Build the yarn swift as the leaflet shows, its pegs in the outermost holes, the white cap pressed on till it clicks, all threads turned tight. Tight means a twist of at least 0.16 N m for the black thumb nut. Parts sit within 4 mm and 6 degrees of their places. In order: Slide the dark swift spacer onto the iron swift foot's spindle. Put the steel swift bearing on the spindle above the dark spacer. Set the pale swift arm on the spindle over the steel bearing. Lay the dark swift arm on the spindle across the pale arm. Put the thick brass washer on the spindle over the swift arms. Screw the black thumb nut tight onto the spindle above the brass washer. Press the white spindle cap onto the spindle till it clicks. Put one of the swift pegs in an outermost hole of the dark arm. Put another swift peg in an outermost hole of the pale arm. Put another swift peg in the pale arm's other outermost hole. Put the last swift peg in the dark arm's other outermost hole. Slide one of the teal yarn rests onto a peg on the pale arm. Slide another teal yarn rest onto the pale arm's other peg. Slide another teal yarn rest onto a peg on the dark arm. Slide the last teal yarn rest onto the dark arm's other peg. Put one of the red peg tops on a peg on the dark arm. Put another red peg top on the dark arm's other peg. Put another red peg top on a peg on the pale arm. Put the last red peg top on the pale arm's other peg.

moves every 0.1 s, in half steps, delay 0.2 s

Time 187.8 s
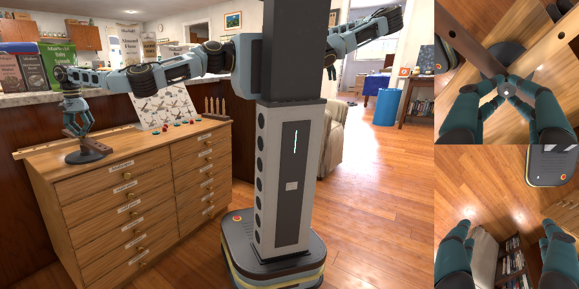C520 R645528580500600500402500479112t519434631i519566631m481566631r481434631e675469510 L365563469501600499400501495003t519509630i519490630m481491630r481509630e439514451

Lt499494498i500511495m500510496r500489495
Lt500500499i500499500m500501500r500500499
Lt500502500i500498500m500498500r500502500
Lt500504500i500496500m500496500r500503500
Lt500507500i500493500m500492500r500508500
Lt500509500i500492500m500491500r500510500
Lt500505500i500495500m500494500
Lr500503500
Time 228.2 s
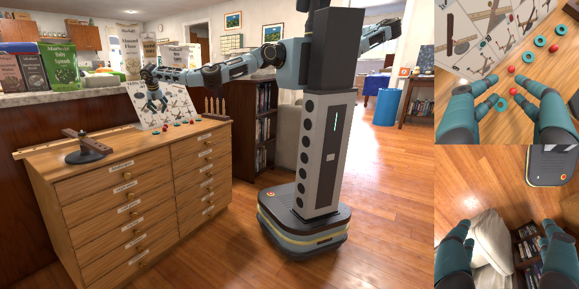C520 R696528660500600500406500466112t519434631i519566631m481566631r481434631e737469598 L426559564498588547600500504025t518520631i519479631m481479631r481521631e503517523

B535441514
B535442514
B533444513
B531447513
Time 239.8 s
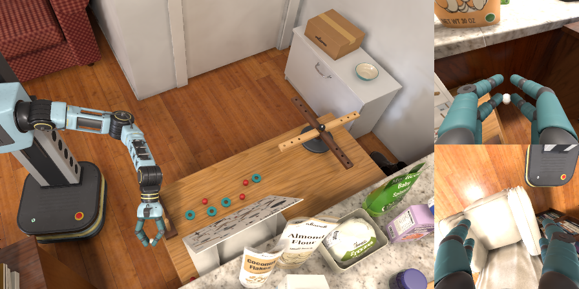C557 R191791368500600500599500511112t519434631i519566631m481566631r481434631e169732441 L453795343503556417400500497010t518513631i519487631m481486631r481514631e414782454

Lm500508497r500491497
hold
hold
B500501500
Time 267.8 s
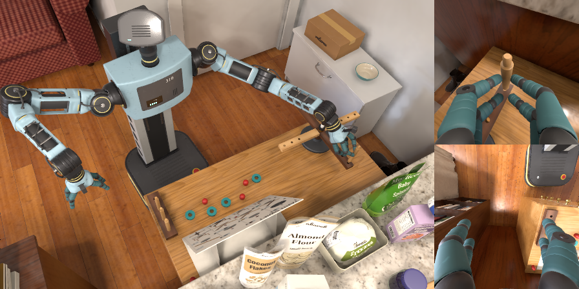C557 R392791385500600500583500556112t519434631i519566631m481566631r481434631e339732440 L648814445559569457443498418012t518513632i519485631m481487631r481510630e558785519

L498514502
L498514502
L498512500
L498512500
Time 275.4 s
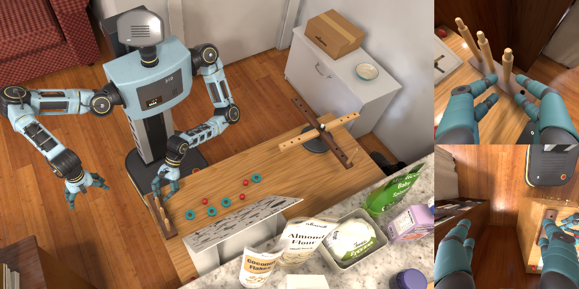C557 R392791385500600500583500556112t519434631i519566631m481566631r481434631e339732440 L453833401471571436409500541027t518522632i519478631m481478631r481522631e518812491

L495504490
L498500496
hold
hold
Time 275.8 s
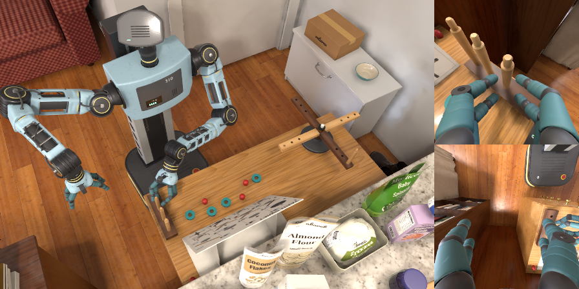C557 R392791385500600500583500556112t519434631i519566631m481566631r481434631e339732440 L452834398471571436409500541027t518522632i519478631m481478631r481522631e516812490

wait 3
Lt500494500i500506500m500505500r500495500
hold
Lt500493500i500506500m500505500r500495500
Li500505500m500505500r500495500
Lt500497499i500504499m500504499r500497499
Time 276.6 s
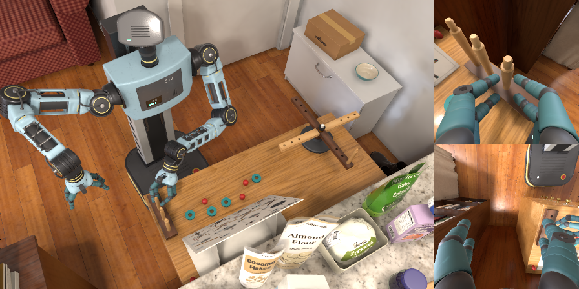C557 R392791385500600500583500556112t519434631i519566631m481566631r481434631e339732440 L451834398471571436409500541017t518517632i519483631m481482631r481518631e516812490

Lt500494497i500509496m500508497r500492497
Lt500491496i500513494m500511495r500489495
Li500512495
L500490502i500512495
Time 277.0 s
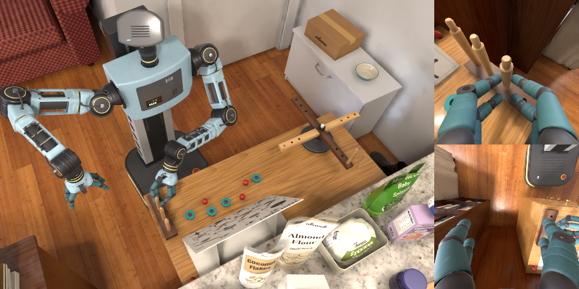C557 R392791385500600500583500556112t519434631i519566631m481566631r481434631e339732440 L451834398471571436409500541011t518513631i519486631m481489630r481512629e516812490

L500476502i500513495
L504466504
L509464507e513488491
L522468514
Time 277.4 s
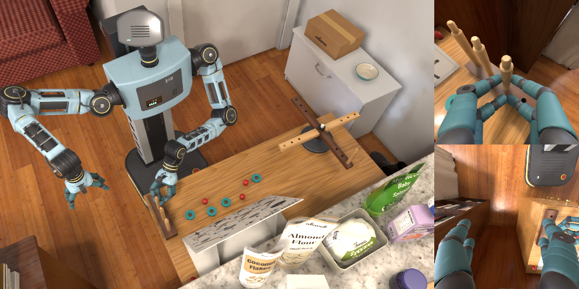C557 R392791385500600500583500556112t519434631i519566631m481566631r481434631e339732440 L451832398471571436409500541011t518513631i519486631m481494627r481507627e517811489

L541472524
L566476535
L587476543
L606476547e575488560
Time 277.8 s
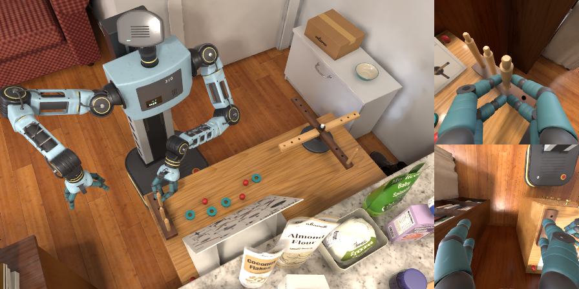C557 R392791385500600500583500556112t519434631i519566631m481566631r481434631e339732440 L456826400471571436409500541011t518513631i519486631m481494627r481507627e523810491

L616474548e580482568
L622474549500494498500e574478572
L622474547500482498500e562480574
L624474545500472500500e552482573
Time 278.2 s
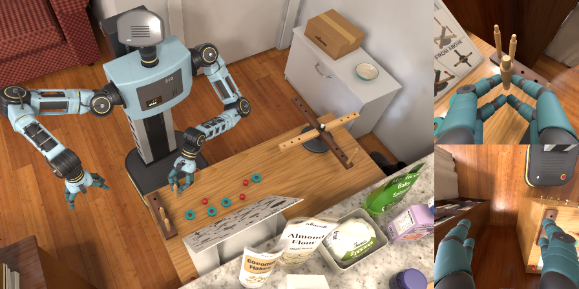C557 R392791385500600500583500556112t519434631i519566631m481566631r481434631e339732440 L476822408471570435409500541010t518513631i519486631m481494627r481507627e537808503

L624476545502462500500e542484570
L623478543502458500500e537482566
L623478543502456500500
L625476541500454498500
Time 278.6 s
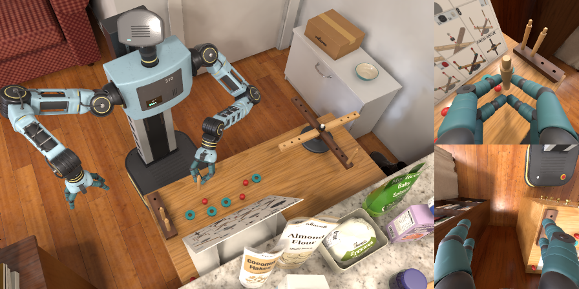C557 R392791385500600500583500556112t519434631i519566631m481566631r481434631e339732440 L498817416483570431403500524010t518513631i519486631m481494627r481507627e545805516

L625476541500454498500
L625478541500454498500
L625478541500454500500e522468552
L625478541500454500500
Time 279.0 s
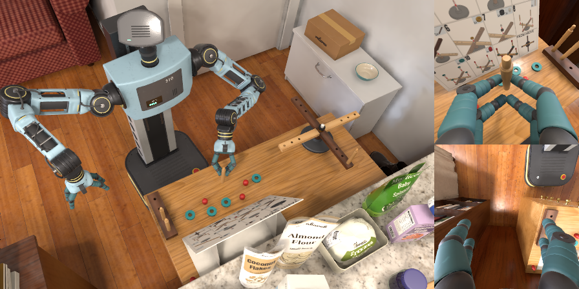C557 R392791385500600500583500556112t519434631i519566631m481566631r481434631e339732440 L521813422502570429400500497010t518513631i519486631m481494627r481507627e550801527

L625478541502454500500
L625480541502454500500
L625480543500454498500
L625480543500454498500e511472529
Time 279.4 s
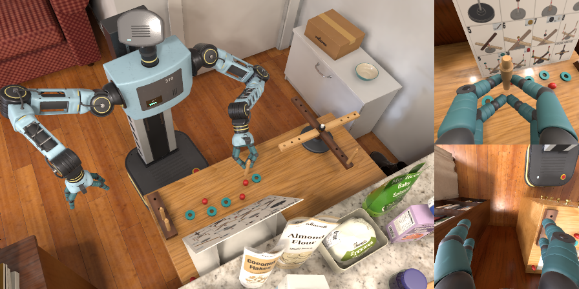C557 R392791385500600500583500556112t519434631i519566631m481566631r481434631e339732440 L544809429521571433405499470010t518513631i519486631m481494627r481507627e554795535

L624480545500452498500e511472523
L624480545500452498500e510474517
L624482547500454500500
L624482549502454500500
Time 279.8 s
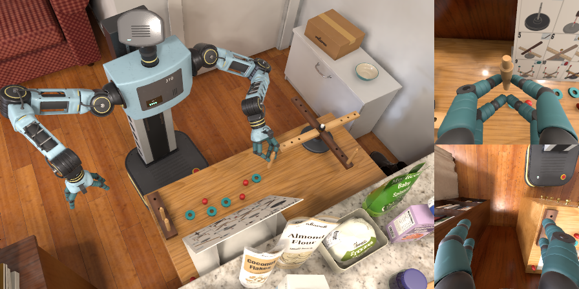C557 R392791385500600500583500556112t519434631i519566631m481566631r481434631e339732440 L567806436539571441417500444010t518513631i519486631m481494627r481507627e556790540

L622484551502454500500
L621484553500454498500
L621486555500454498500
L619486559500454498500e507488491
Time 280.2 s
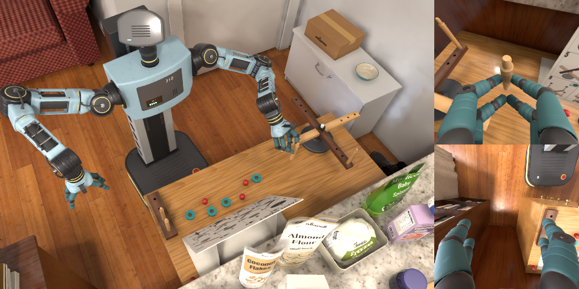C557 R392791385500600500583500556112t519434631i519566631m481566631r481434631e339732440 L589803444554571455436500423010t518513631i519486631m481494627r481507627e557787541

L617488562502454498500e509486487
L616488566500454498500
L614490568500454498500
L613494572500454498500
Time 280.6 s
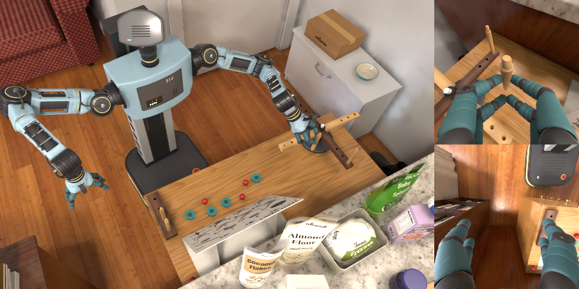C557 R392791385500600500583500556112t519434631i519566631m481566631r481434631e339732440 L611800454564571471459500409010t518513631i519486631m481494627r481507627e558785540

L609496577502454498500
L605498579502454498500
L602500583502454498500e508484467
L598504588500454498500e510480467
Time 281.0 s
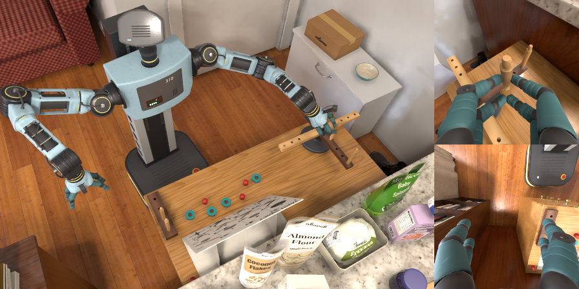C557 R392791385500600500583500556112t519434631i519566631m481566631r481434631e339732440 L632799467570571490486500401010t518513631i519486631m481494627r481507627e559784535

L595508592500454498500
L591512595500458498500
L587518597502468498500
L581524594502478498500
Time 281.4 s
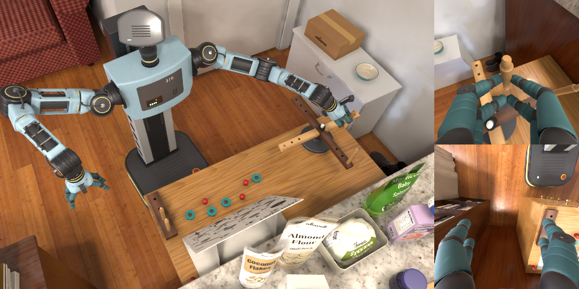C557 R392791385500600500583500556112t519434631i519566631m481566631r481434631e339732440 L650800482569572510514500401010t518513631i519486631m481494627r481507627e561780529

L572530587
L562532568
L550532549
L533524527
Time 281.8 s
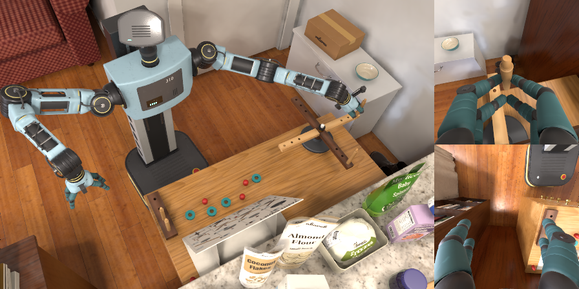C557 R393791385500600500583500556112t519434631i519566631m481566631r481434631e339732440 L665805498567572519527500404010t518513631i519486631m481494627r481507627e561776523

L515514512
hold
hold
hold
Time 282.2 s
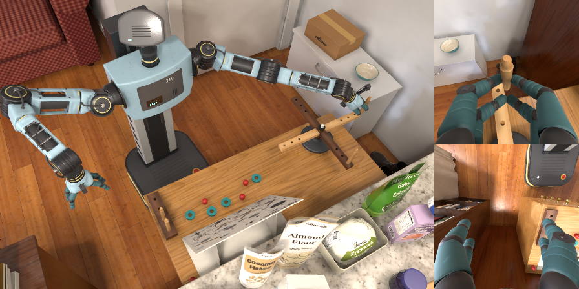C557 R393791385500600500583500556112t519434631i519566631m481566631r481434631e339732440 L671809503568571519527500404010t518513631i519486631m481494627r481507627e562771518

hold
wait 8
L494496501
hold
hold
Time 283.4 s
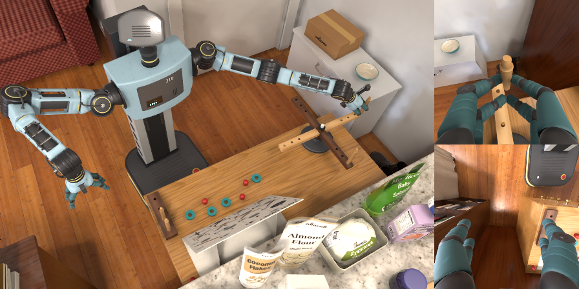C557 R393791385500600500583500556112t519434631i519566631m481566631r481434631e339732440 L671809503568571519527500404010t518513631i519486631m481494627r481507627e562772518

hold
hold
L492510517
L487520530500500498500
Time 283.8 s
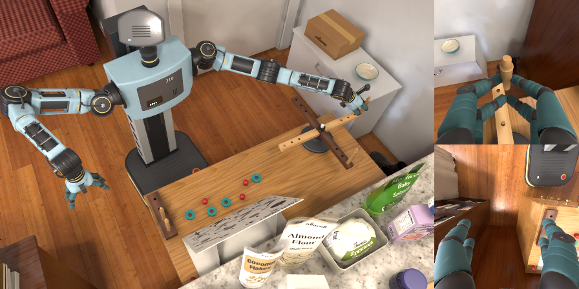C557 R393791385500600500583500556112t519434631i519566631m481566631r481434631e339732440 L671809503568571519527500404010t518513631i519486631m481494627r481507627e562772519

L486524536
L487522530500500498500
L492518517
L495516507
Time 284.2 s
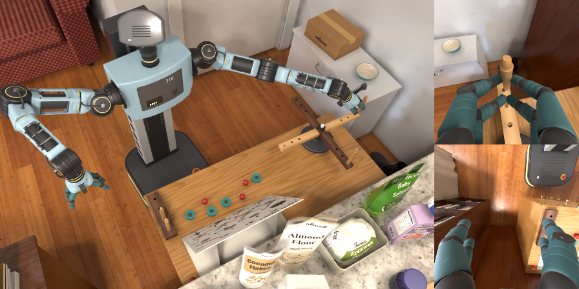C557 R393791385500600500583500556112t519434631i519566631m481566631r481434631e339732440 L669813508569570519527500404010t518513631i519486631m481494627r481507627e561779528

L496512502
L496512502
L498512502
L498512502
